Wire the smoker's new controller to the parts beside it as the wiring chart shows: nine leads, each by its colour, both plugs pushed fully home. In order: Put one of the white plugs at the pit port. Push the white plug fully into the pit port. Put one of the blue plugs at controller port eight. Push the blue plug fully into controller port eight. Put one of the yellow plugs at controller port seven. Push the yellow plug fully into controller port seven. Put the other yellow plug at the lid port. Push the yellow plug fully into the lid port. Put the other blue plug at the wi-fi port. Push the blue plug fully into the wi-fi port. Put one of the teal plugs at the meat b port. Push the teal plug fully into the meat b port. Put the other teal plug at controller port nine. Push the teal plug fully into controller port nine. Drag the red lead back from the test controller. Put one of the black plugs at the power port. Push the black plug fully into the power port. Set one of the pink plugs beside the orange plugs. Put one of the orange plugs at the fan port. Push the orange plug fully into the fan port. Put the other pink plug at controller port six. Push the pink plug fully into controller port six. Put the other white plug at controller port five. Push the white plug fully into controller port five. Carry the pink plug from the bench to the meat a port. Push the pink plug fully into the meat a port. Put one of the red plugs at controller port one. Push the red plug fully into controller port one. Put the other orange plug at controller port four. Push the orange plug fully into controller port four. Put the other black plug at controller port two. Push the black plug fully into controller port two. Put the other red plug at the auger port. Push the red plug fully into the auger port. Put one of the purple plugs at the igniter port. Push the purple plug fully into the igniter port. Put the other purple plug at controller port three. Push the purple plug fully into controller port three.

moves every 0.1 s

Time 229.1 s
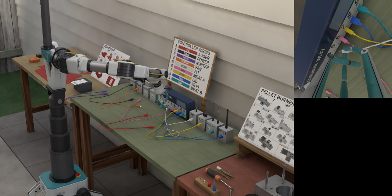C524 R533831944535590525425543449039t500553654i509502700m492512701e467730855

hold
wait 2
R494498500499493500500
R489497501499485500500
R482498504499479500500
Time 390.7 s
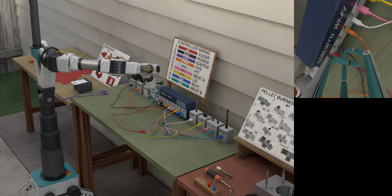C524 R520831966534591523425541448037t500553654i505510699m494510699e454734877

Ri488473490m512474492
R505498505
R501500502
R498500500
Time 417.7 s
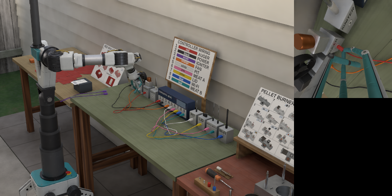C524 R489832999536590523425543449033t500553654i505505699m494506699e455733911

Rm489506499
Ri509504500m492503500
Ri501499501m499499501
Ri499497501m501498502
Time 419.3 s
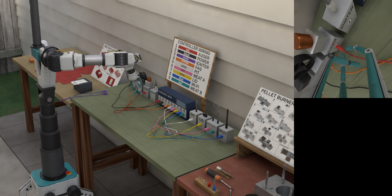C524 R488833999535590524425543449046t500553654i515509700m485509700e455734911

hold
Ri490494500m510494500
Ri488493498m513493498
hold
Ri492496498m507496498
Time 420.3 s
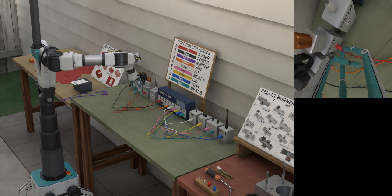C524 R488833999535591524425542449032t500553654i506502699m493501699e455734911

Ri475494489m526493489
R501498502
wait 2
R502497503
R504495504
R507494506
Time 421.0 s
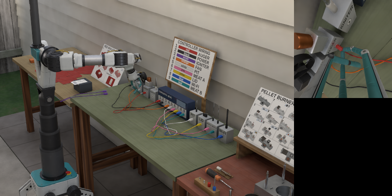C524 R488832999535591524425542449030t500553654i505502699m495502699e455734911

R508494507
R508496506i497498499m502498499
R507497505i495494497m504495497
Ri493489495m505490495
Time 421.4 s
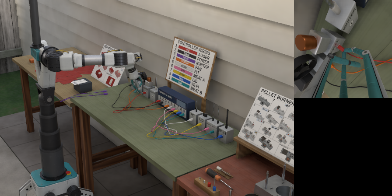C524 R489831999534591524425542449035t500553654i506508699m494508699e455734912

Ri490483493m508484493
Ri488478492m510479492
R503499503i487476491m513476491
R500500501
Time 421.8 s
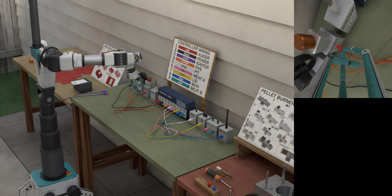C524 R488832999534591523425541449031t500553654i506501698m494501698e455734912

R498501499501500499500
R498500500
R500499501
hold
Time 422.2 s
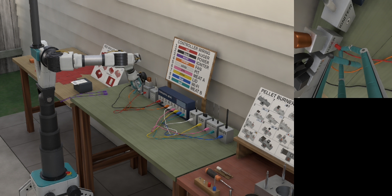C524 R487833999534591523425541449034t500553654i506494697m494494697e455734911

hold
hold
Ri513508502m486508502
Ri515509502m485509502
Ri515508502m485508502
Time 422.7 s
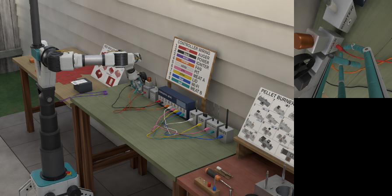C524 R488832999535591524425542449046t500553654i518501698m483500698e455734911

Ri511508502m489509502
Ri500505501m500506501
Ri495504501m504504501
Ri493502500m507502500
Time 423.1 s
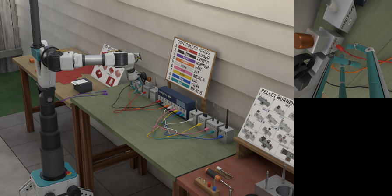C524 R488832999535591524425542449049t500553654i519507700m481507700e455734911

hold
Ri498501500
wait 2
R496490498
R491481497
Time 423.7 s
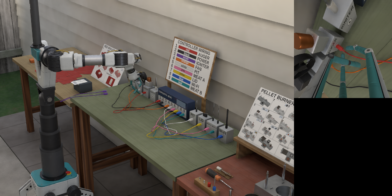C524 R488832999535591524425542449046t500553654i516508700m484508699e455734910

R480473498500503500500e500481497
R467470500500505500500
R452475506500508500500
R439483510499509500500
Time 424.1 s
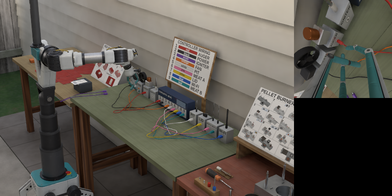C524 R480824999536590523423543452046t500553654i516508700m484508699e455727910

R431491515499509500500
R428496516499509500500
R427499517499509500500e490496543
R427500517500510500500e487496547
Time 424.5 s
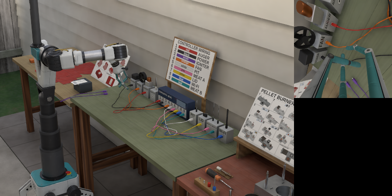C524 R459822999538591519419542460046t500553654i516508700m484508699e453725920

R427500518500510500500e484497550
R427501518500509500500e482501551
R427501517499509500500
R427502517499509500500
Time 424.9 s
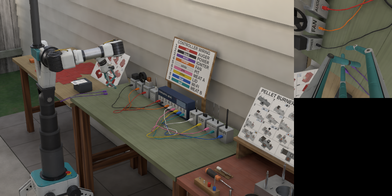C524 R437822999540591515415543468046t500553654i516508700m484508699e447724936

R428504517500509500500
R432507517500509500500
R447515515500508500500
R464522512500506500500
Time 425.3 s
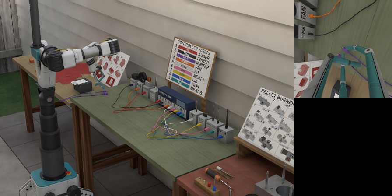C524 R416824999541591511413542477046t500553654i516508700m484508699e439727952

R483524509500504500500
R495520505
R500513502
R501506501
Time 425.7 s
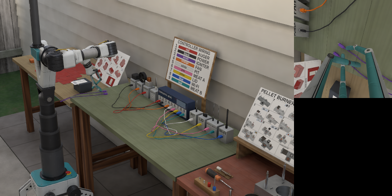C524 R413831999541591509412542480046t500553654i516508700m484508699e436732956

hold
hold
hold
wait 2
R508502503
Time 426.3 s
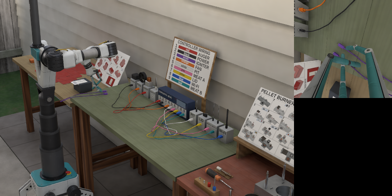C524 R413832999541591509412542480046t500553654i516508700m484508699e436733956

R516505505
R520513506
R518519505
R512520504
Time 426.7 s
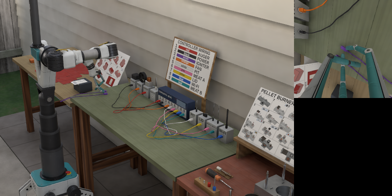C524 R418835999541591509412542480046t500553654i516508700m484508699e437735955

R506516502
hold
hold
hold
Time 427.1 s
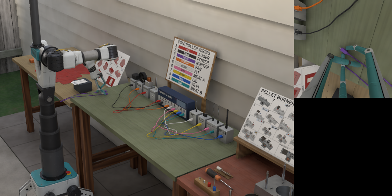C524 R420839999541591509412542480046t500553654i516508700m484508699e437737955

hold
Ri493497501m506497501
hold
Ri493496500m506497501
Ri492496498m508496499
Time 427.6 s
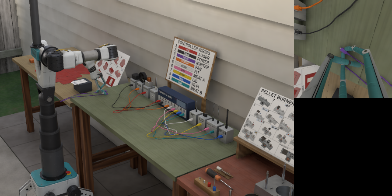C524 R420840999541591509412542480040t500553654i511506701m488506701e437737955

Ri489494497m510496498
Ri487495495m512496496
Ri486497495m514497495
Ri485500495m515499495
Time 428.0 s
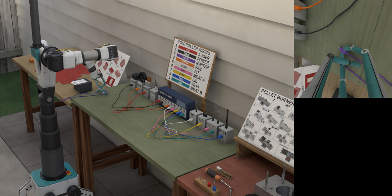C524 R420840999541591509412542480037t500553654i509502700m489503701e437737955

Ri484501495m517501495
Ri484501495
hold
hold
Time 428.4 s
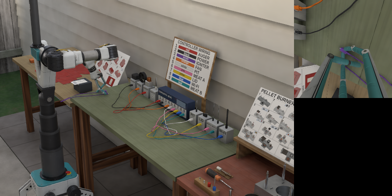C524 R420839999541591509412542480037t500553654i510504701m490506701e437737955

R497491500
R495480499500499500500
R495466497500498500500e505478494
R499457493500496500500e508470489
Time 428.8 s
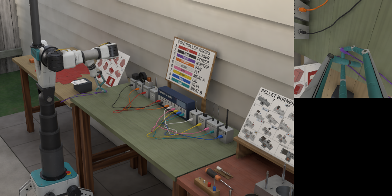C524 R419833999541591510412542479037t500553654i510504701m490506701e437735954

R514456484500494500500
R530461475499493500500
R545473467499493500500
R554485464499493500500
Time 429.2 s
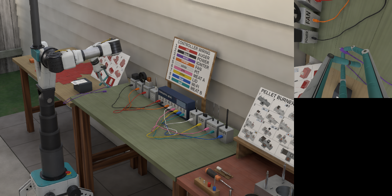C524 R428822999540591513414542472038t500553654i510504701m490506701e443725944

R558495462500493500500
R561499462500493500500e524495436
R561500462500492500500e520494436
R561500463500492500500
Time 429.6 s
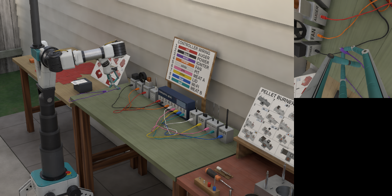C524 R448822999539591516416542465038t500553654i510504701m490506701e451723925

R560501463500492500500
R561500463500493499500
R561500462500493499500
R561500462500493499500
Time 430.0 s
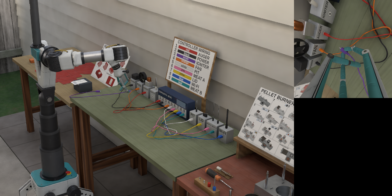C524 R467822998538591519419542459038t500553654i509505701m489506701e455723906

R561500463500492500500e501504446
R561503465500492500500e499505451
R560509474500492500500
R557517486500493499500
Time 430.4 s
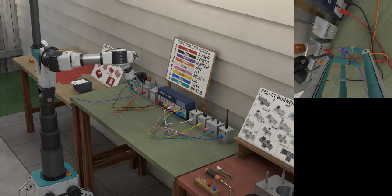C524 R486824988535591522423542452038t500553654i509505701m489506701e455724891

R549521501500494499500
R541520511
R529515515
R520508513
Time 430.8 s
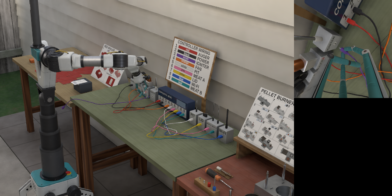C524 R499831991535591523425542449038t500553654i509505701m489506701e456730893

R511503509
hold
hold
hold
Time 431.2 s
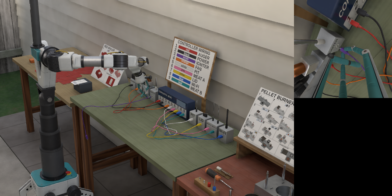C524 R501831992535591524425542449038t500553654i509505701m489506701e456732895

hold
hold
hold
hold
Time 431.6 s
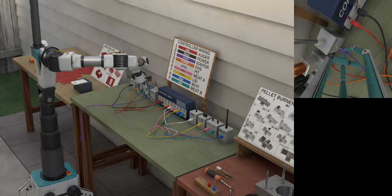C524 R501831992535591524425542449038t500553654i509505701m489506701e456732895

hold
hold
hold
hold
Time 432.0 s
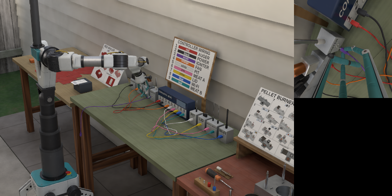C524 R501831992535591524425542449038t500553654i509505701m489506701e456732895

hold
hold
hold
hold
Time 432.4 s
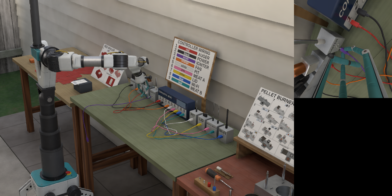C524 R501831992535591524425542449038t500553654i509505701m489506701e456732895

hold
hold
hold
hold
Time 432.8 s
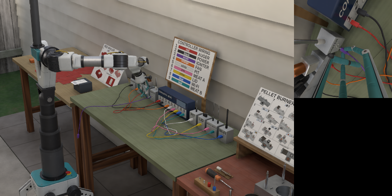C524 R501831992535591524425542449038t500553654i509505701m489506701e456732895

hold
hold
hold
hold
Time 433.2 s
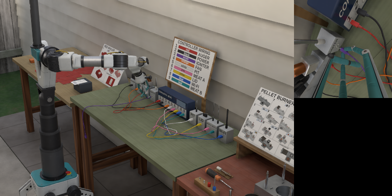C524 R501831992535591524425542449038t500553654i509505701m489506701e456732895

hold
hold
hold
hold
